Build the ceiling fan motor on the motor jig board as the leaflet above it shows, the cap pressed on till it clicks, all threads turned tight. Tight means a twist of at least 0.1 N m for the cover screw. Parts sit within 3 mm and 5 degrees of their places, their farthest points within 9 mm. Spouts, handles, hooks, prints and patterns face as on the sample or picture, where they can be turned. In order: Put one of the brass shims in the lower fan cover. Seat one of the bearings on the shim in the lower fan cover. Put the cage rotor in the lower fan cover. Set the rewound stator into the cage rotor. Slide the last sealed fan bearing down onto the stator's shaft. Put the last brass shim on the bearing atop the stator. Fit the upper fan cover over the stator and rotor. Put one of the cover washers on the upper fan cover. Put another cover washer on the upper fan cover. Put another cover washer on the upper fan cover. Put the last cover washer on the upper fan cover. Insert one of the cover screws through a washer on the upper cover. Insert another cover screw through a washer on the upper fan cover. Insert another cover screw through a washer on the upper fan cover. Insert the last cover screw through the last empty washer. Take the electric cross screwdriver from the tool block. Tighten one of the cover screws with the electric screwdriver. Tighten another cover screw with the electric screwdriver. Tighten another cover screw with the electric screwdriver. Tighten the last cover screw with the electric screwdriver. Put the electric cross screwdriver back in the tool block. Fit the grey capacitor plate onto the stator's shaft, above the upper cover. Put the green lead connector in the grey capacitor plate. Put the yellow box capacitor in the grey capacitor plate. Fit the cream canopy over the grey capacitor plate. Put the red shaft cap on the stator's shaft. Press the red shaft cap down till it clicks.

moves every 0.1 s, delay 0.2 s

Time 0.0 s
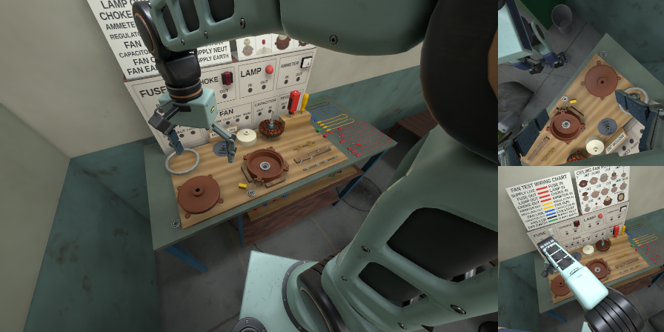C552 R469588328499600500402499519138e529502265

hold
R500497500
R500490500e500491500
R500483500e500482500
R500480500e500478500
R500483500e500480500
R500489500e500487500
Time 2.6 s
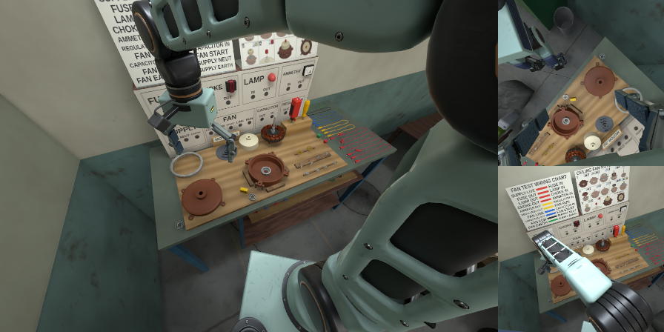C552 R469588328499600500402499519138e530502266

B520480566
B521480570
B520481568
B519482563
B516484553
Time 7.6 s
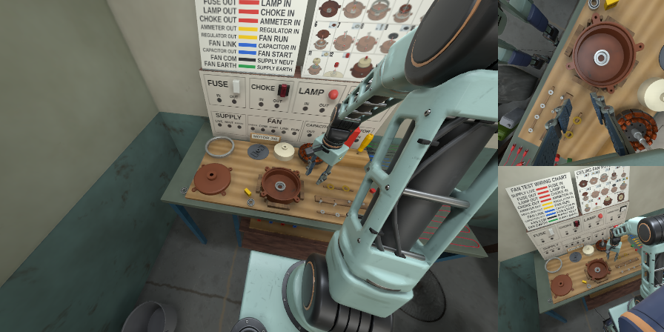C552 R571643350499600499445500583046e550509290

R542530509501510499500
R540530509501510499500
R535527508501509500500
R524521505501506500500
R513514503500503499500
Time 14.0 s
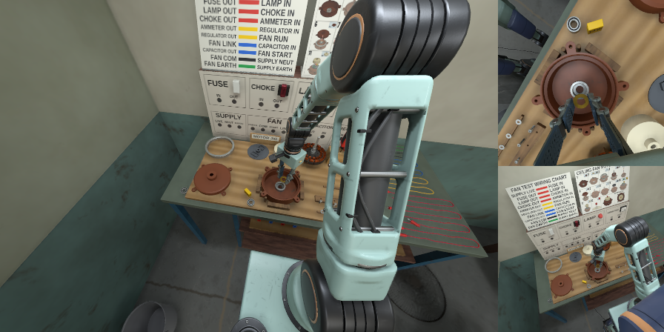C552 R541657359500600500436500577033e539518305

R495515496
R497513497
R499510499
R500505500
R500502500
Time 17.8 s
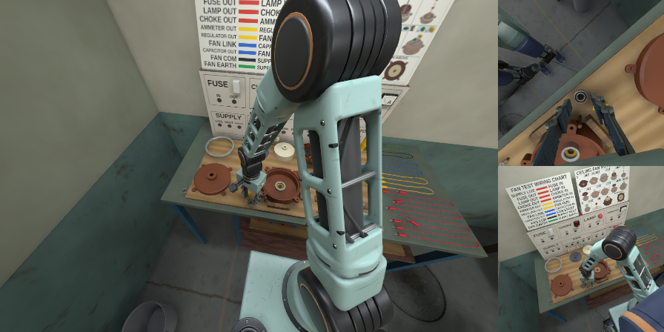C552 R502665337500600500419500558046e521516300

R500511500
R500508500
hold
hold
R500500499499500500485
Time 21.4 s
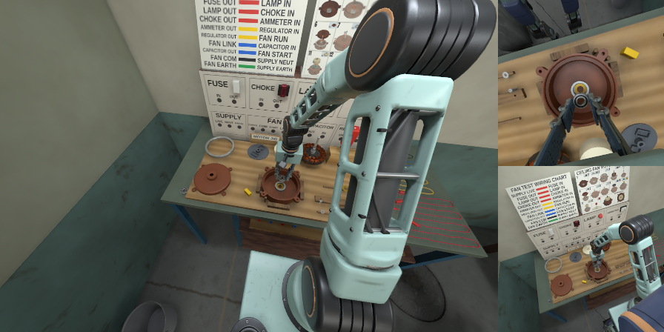C552 R539656360500600500402500518034e544517304

R499517493
R499515495
R499511498
R499508500
R500505500
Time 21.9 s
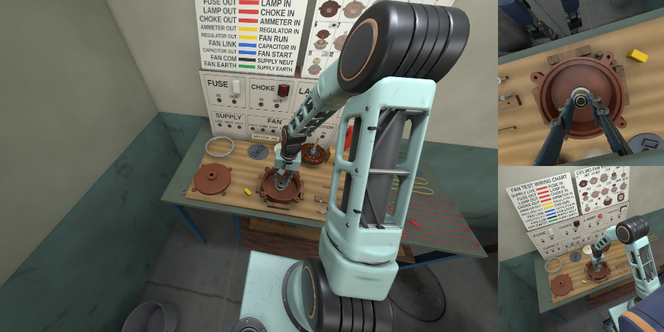C552 R538664357500600500402500518034e544520308

R500502500
hold
R500500500
hold
R500500500500500500510
R500500500500500500508
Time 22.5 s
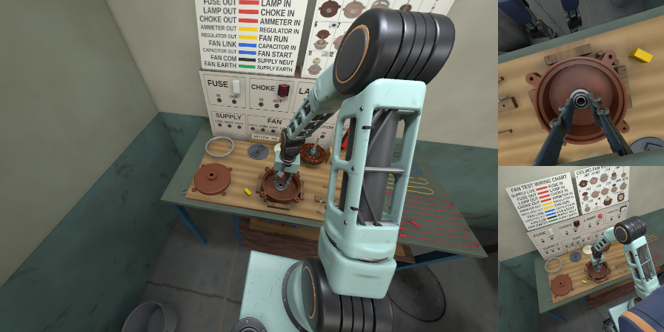C552 R538666357500600500402500518034e544522310

hold
hold
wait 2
R500496500
R500493500500500500472
R500495500
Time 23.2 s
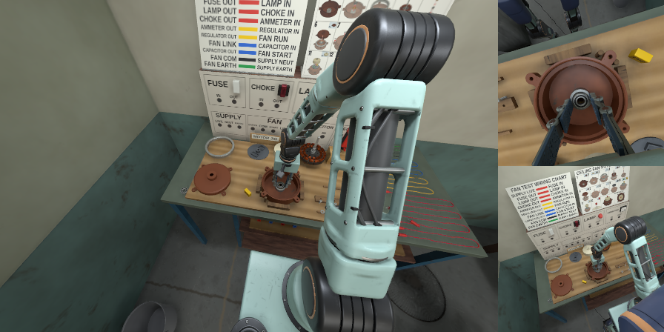C552 R538665357500600500402500518042e544521309

R500498500
hold
hold
hold
R500501500
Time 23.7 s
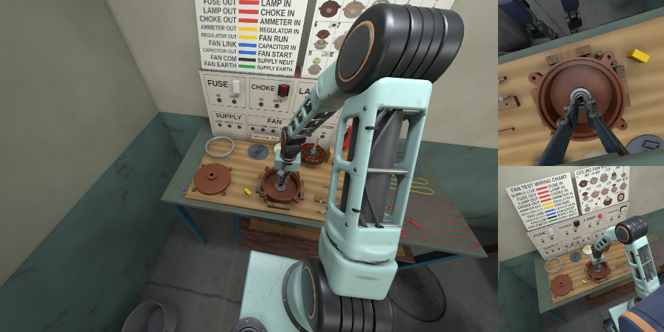C552 R538664357500600500402500518014e544520308

R500503500
R500506500
R500507500
R500507500
R500510499
R500513499
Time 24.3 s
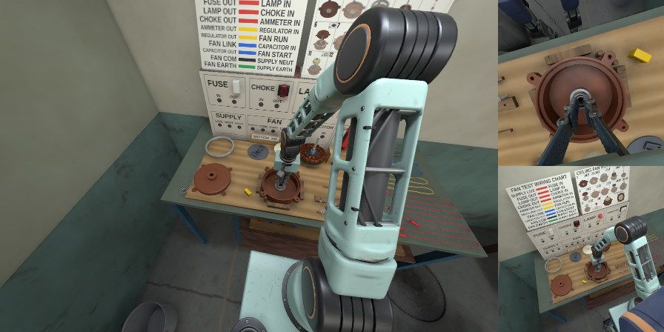C552 R538665357500600500402500518014e544521310

R500516499
R500516499
R500519499
R500521498
hold
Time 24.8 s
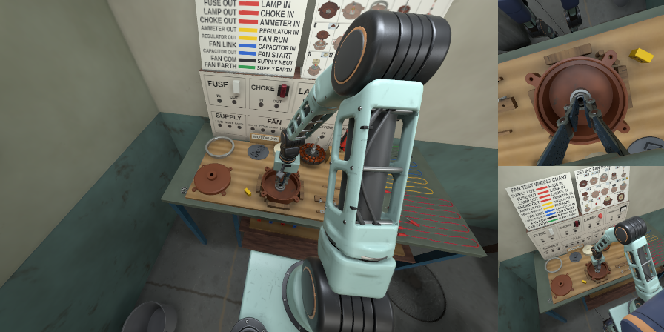C551 R538667358501600501402500518014e543522311

hold
R500514499
R500506500
R500497500
R499487500
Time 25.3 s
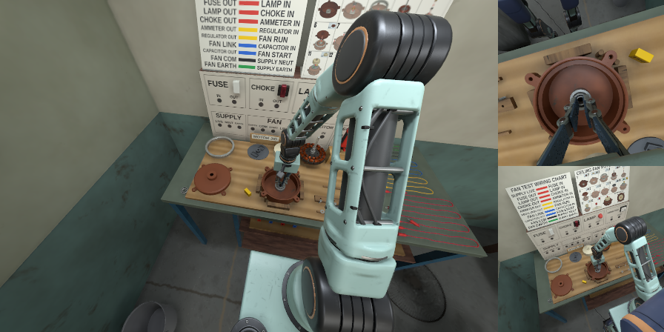C552 R538666357500600501402500518013e544522311

R496477502500502500500
R491474507500504500511
R478480518500508500500
R465487527500513500500
R457493532500515500500
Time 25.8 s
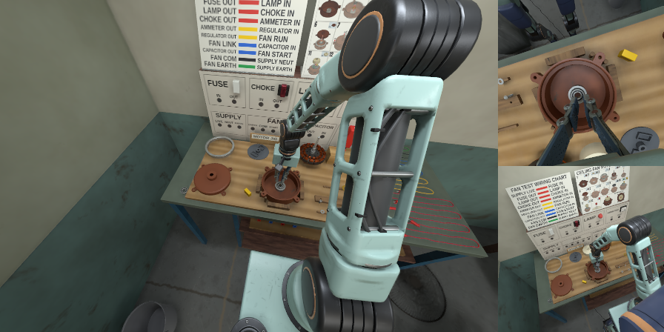C552 R535657359500600500403500523017e543518305

R455496534500515500500
R455499534500516500500
R456500534501516500500
R456502534501515500500
R455503533501515500500
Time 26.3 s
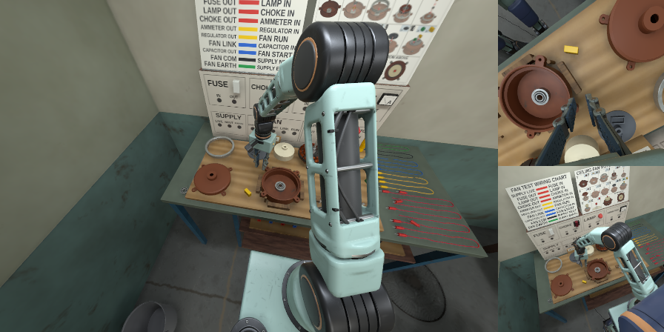C552 R512654376500600499413501549025e530524312

R455504533501515500500
R455504534501515500500
R456506534501515500500
R457508533502515501500
R458510532502515501500
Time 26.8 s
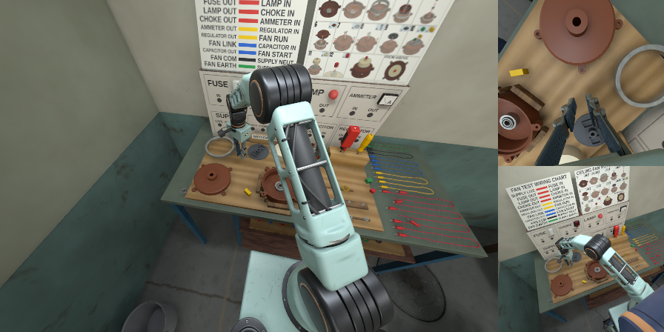C552 R485656396501600499433501574025e511545324

R463510530501513500500
R473511521501509500500
R485509512502506501500
R494504507
R498502504501501501500
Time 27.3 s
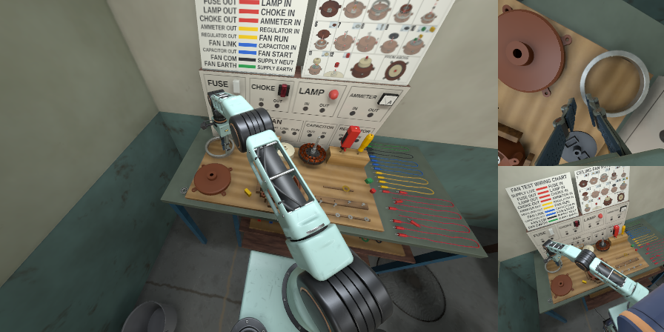C552 R469662408501600499449501586025e503567330

R499502502
hold
hold
hold
hold
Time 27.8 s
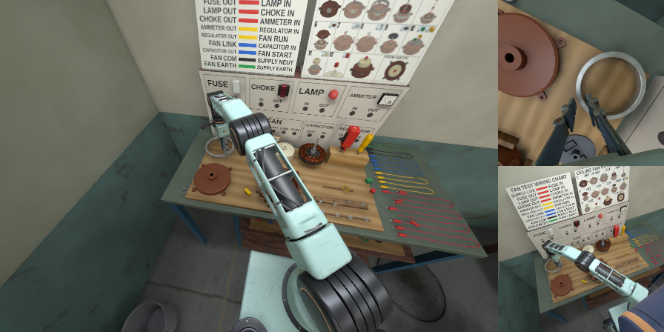C552 R468662410500600500450500587025e502571331

R499505499
R499511497
R499515497
R499514499
R500513500
R500512500
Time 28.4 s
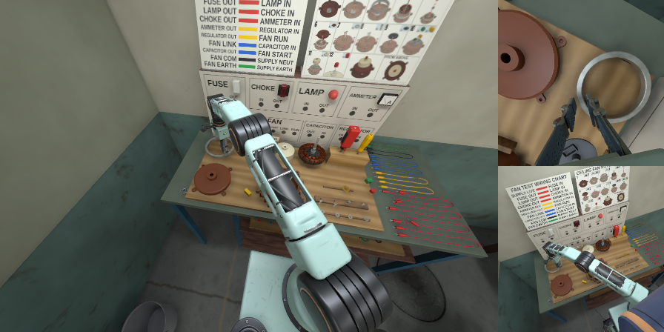C552 R467666409500600500450500587025e501572331

R500511500
R500510501
R500506500
R500502500
hold
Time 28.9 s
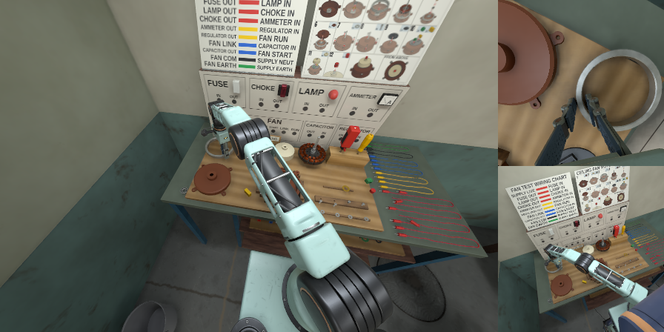C552 R467673409500600500450500587025e501576332

R500502500500500500490
R500502500500500500490
R500502500500500499490
R500502500500500499481
hold
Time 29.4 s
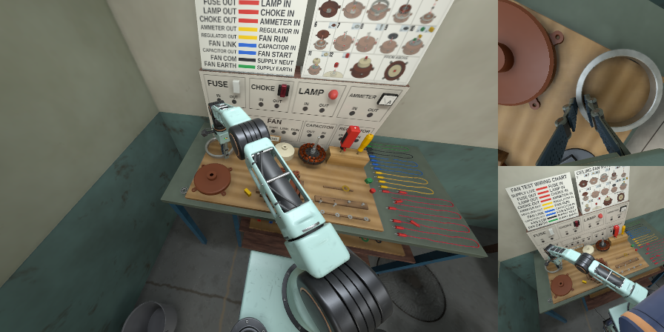C552 R467673409500600500450500587015e501576332

hold
hold
hold
hold
hold
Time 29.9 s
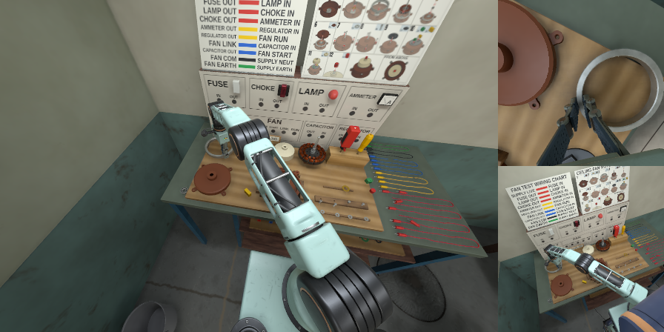C552 R467673409500600500450500587013e501576332

R500497500
R501492500
R502484498
R504478497
R511476492
R520476484502500502500
R529478476
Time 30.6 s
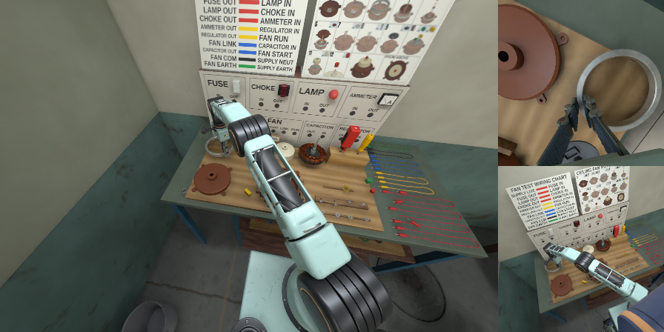C552 R469667407501600499450502587013e501572331

R535480470
R539484466e523449481
R540487465
R542489464
R541490464
